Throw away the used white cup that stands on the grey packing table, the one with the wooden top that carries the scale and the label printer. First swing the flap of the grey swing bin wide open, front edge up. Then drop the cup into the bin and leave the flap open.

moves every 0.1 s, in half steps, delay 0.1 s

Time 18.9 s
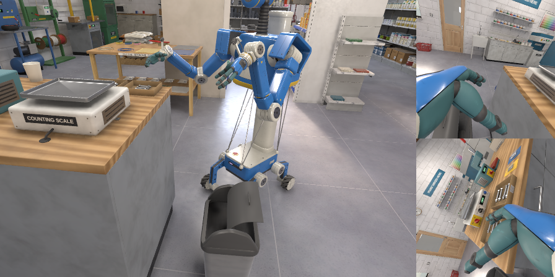C529 R428576622535488407414536463096t515488623i521606624m504606625e492621711 L510575516421561498497500600096t515512623i521395624m504394626e579623548

B474432471
B474432471
B475434472
B476437473
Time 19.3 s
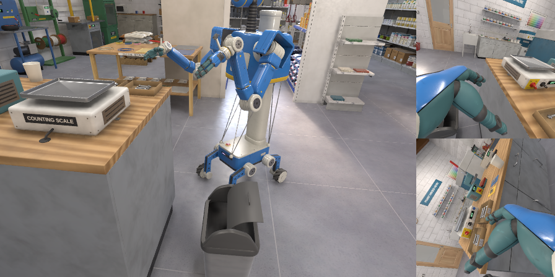C529 R416576666527488404412536471096t515488623i521606624m504606625e488621749 L489575553421561505506500600096t515512623i521395624m504394626e561623578

B477441474
B478444476
B480448478
B482452479
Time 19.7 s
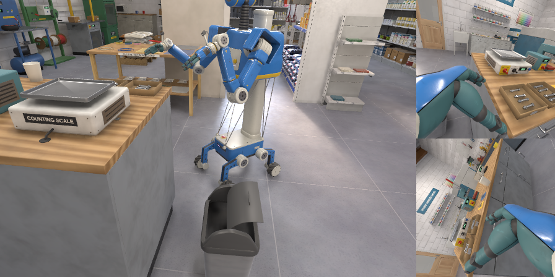C529 R410576706519488403410536478096t515488623i521606624m504606625e488621783 L474575588422561511514500599096t515512623i521395624m504394626e547623607

B484457481
B486462484
B488467486
B490473488
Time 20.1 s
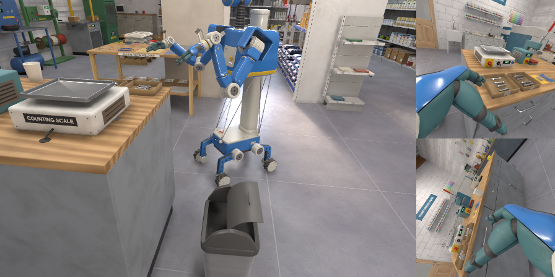C529 R407576735514488402408536483096t515488623i521606624m504606625e489621807 L464575613423561515519500598096t515512623i521395624m504394626e538623628

B492478491
B495484493
B497490496
hold
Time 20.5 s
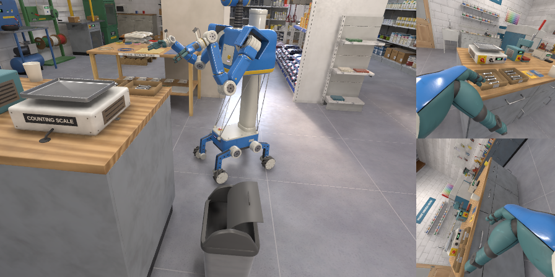C529 R406576750511488401408536485096t515488623i521606624m504606625e490621820 L460575627423561518522500598096t515512623i521395624m504394626e534623640

B504498499
B510496498
B518492496
B524488495
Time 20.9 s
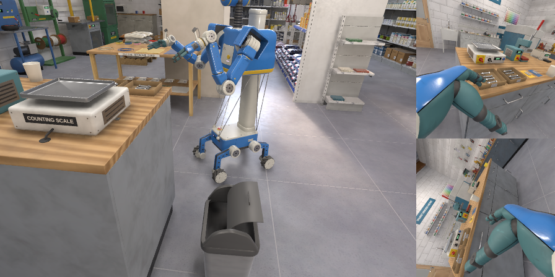C529 R405575751511488401408536486096t515488623i521606624m504606625e488621821 L458575627423561518523500597096t515512623i521395624m504394626e532623641

B531484494
B537481492
B543479491
B548476490
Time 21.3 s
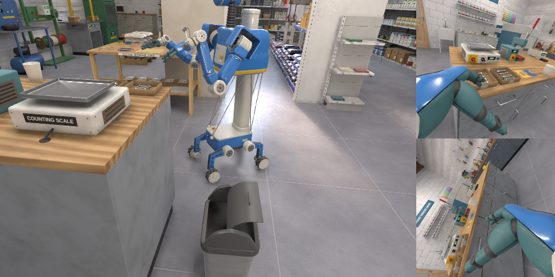C529 R391576755509488401408536488096t515488623i521606624m504606625e476621823 L442575630423561520525500597096t515512623i521395624m504394626e516623642

B553474489
B556472488
B560470487
B562469487
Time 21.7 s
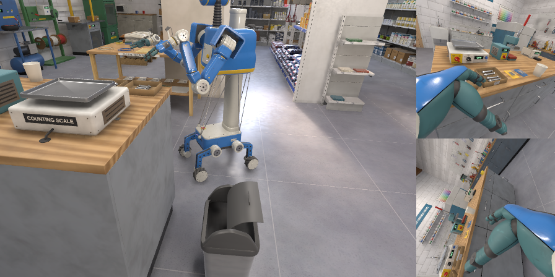C529 R367576761505488401407536491096t515488623i521606624m504606625e454621826 L414575635424561522528500596096t515512623i521395624m504394626e488623644

B564468486
B565467486
B565467486
B565467486
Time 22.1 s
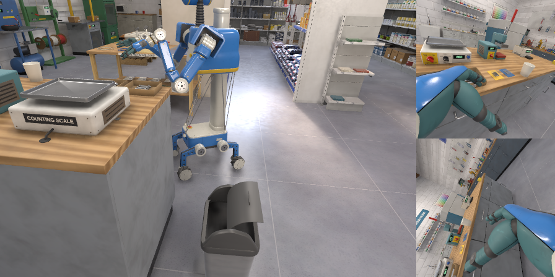C529 R338576770501488401407536494096t515488623i521606624m504606625e428621832 L379575642425561525532500595096t515512623i521395624m504394626e454623649

B564468486
B563468487
B559470487
B556472488
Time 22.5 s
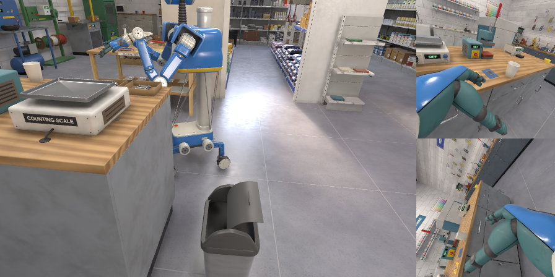C529 R308576781497488401407536498096t515488623i521606624m504606625e401621839 L345575651426561528535500594096t515512623i521395624m504394626e420623654

B552474489
B548476490
B542479491
B537482492
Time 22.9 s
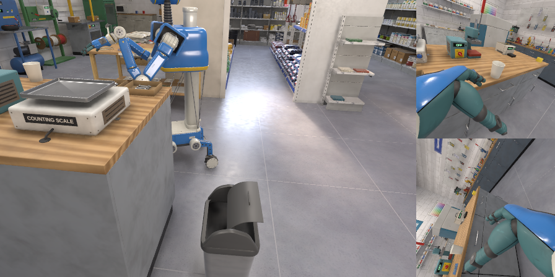C529 R285576790494488401407536501096t515488623i521606624m504606625e380621845 L317575660427561531539500592096t515512623i521395624m504394626e392623660

B531485493
B524489495
B517492497
B510495498
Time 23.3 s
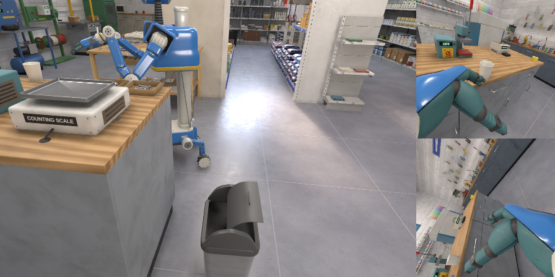C529 R270577796492488401407536503096t515488623i521606624m504606625e367621849 L300575665428562532540500591096t515512623i521395624m504394626e376623664

hold
hold
hold
hold
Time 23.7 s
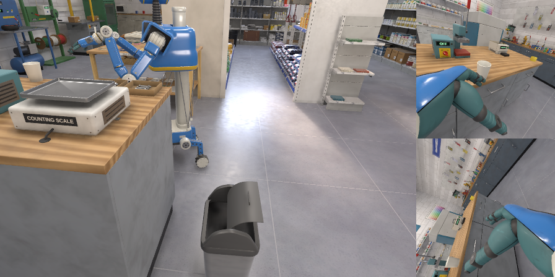C529 R268576797492488401407536503096t515488623i521606624m504606625e364621850 L297575666428561532541500591096t515512623i521395624m504394626e373623665

hold
hold
hold
hold
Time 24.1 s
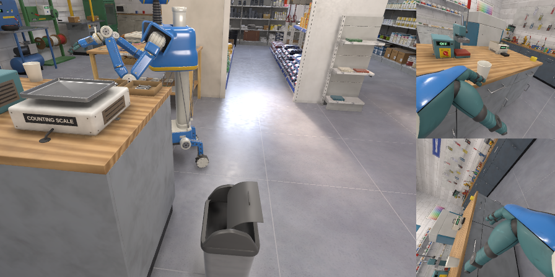C529 R268576797492488401407536503096t515488623i521606624m504606625e364621850 L297575666428561532541500591096t515512623i521395624m504394626e373623665

hold
hold
E508500
E525501
E550502
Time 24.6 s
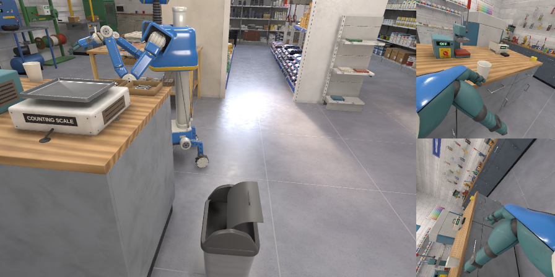C529 R268576797492488401407536503096t515488623i521606624m504606625e364621850 L297575666428561532541500591096t515512623i521395624m504394626e373623665

E578503
E605504
E629505
E648505
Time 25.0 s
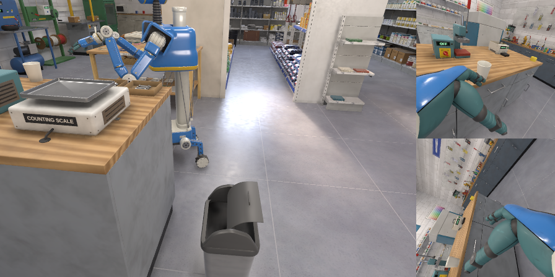C529 R268576797492488401407536503096t515488623i521606624m504606625e364621850 L297575666428561532541500591096t515512623i521395624m504394626e373623665

E664506
E673506
E677506
E675506
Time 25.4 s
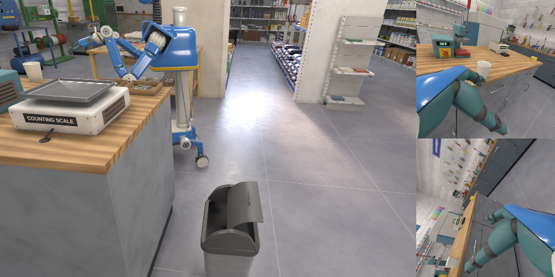C529 R268576797492488401407536503096t515488623i521606624m504606625e364621850 L297575666428561532541500591096t515512623i521395624m504394626e373623665

E667506
E654506
E635505
E611504
